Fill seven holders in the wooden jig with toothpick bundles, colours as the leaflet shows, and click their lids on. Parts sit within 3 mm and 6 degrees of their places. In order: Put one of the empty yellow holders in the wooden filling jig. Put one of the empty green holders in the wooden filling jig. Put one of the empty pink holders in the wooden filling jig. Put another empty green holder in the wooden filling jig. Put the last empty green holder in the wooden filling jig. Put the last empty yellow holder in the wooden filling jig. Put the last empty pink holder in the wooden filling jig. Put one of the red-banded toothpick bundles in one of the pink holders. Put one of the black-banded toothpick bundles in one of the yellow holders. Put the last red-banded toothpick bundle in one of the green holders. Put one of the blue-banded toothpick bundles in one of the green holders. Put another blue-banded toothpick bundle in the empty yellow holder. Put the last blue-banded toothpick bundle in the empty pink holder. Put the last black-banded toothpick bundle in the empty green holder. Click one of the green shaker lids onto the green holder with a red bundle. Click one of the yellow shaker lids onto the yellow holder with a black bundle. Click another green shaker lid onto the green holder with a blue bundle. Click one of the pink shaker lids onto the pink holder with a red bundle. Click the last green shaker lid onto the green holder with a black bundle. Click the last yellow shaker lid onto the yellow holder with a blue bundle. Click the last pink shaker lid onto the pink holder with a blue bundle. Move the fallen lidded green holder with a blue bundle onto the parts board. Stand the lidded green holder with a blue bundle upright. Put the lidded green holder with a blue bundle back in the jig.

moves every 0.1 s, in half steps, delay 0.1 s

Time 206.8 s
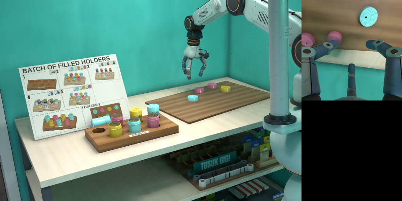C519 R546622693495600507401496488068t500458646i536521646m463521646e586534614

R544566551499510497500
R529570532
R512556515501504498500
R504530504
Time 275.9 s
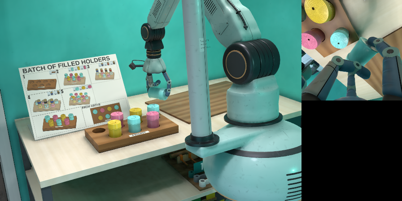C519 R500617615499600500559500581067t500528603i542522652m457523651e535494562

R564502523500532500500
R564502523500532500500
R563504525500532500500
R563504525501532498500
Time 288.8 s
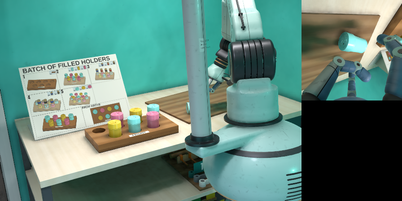C519 R549633631451587492414450487089t500526597i557532647m444533646e572510584

R506532501
R502518501
R500510500
Rt500500501
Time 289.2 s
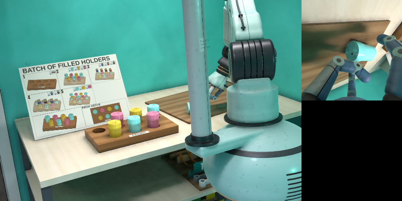C519 R550639631451587493414450488088t500526596i557532647m444533646e573513586

Rt500501501
Rt500501501
Rt500501501
R500502500t500501502
R500506500t500500501
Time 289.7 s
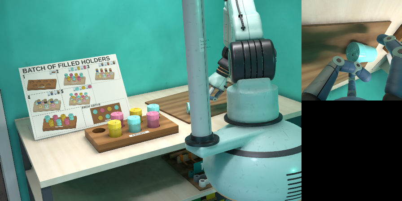C519 R550640631451587493414450487089t500527598i557532647m444533646e573514586

R500508500t500499498
R500508500t500499499
Rt500499498
R500502500
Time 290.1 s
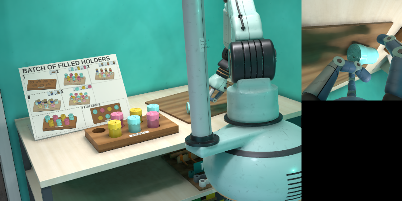C519 R550641631451587493414450487089t500526597i557532647m444533646e573515587

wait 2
Rt500500501i494497500m508495501
Ri489494501m511493501
Ri492495501m506496502
Rt500501501i496498502m504498502
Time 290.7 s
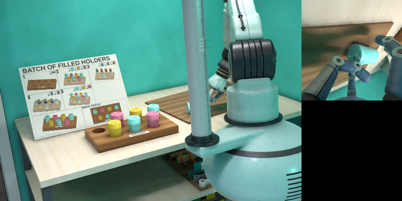C519 R550641631451587493414450487077t500526597i550529648m451528647e573515587

Rt500501501i496498502m504498502
Rt500501502i495497502m505497502
Rt500501502i494496502m505497502
Rt500501502i493496501m506496501
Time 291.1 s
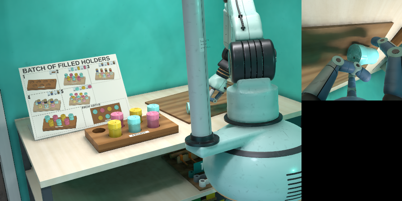C519 R550641631451587493414450487071t500527599i545526650m455526650e573515587

Rt500501503i493496501m507496501
Ri492496501m508496501
Rt500500502i492496501m507496501
Ri492495500m508496500
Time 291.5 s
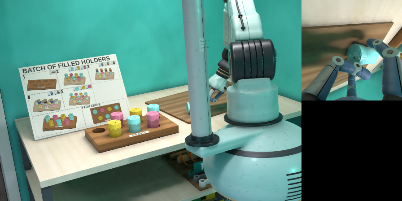C519 R550641631451587493414450487059t500529602i536521651m463521651e573515587

Ri500500498m500500498
Ri489494498m510494498
Ri492496500m507496500
Ri495497501m505497501
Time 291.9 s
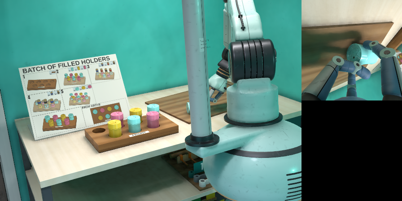C519 R550641631451587493414450487050t500528603i530517651m468517651e573515587

Ri494497500m505498501
Ri491497499m507498500
Rm508498500
Ri492497499
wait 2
